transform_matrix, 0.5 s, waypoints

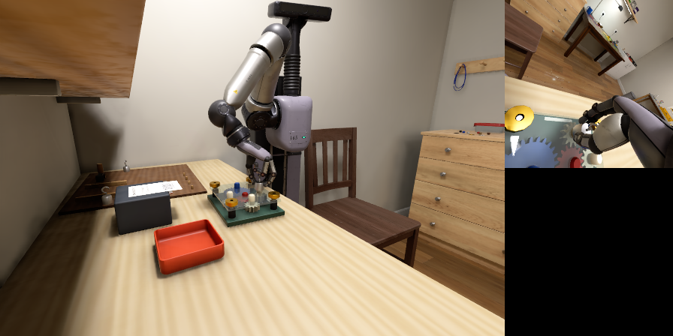R 389 -265 852, 0 0 -100, 56 83 0, 15, tips 13 24 104, 20 49 105, 5 55 105, -9 35 48. Base. Camera 945 -478 1043, -92 32 -25, 33 95 0
matrix: -0.828 0.560 -0.003 0.389 0.560 0.828 -0.001 -0.265 0.002 -0.002 -1.000 0.852; gripper: 0.015; thumb: 0.013 0.024 0.104; index: 0.020 0.049 0.105; middle: 0.005 0.055 0.105; ring: -0.009 0.035 0.048
base: 0.000 0.000 0.000

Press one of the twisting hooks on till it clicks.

matrix: -0.828 0.560 -0.002 0.389 0.560 0.828 -0.001 -0.265 0.001 -0.002 -1.000 0.849; gripper: 0.022; thumb: 0.013 0.020 0.104; index: 0.020 0.052 0.105; middle: 0.005 0.059 0.106
